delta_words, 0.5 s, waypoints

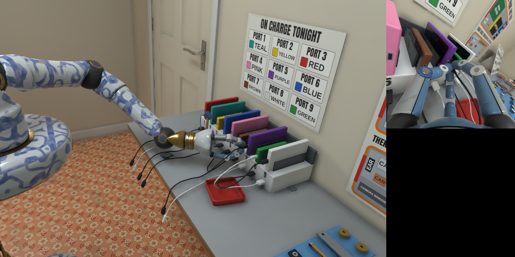R 172 487 794, 99 -1 -16, -16 -1 -99, 3, tips 0 -4 144, 11 4 147, -12 5 146. Base. Camera 1367, 2 47 88, 100 -4 0

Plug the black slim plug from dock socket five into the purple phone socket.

R right 7 away 2 tipaway 0 close 1t500509495i479491487m521491487
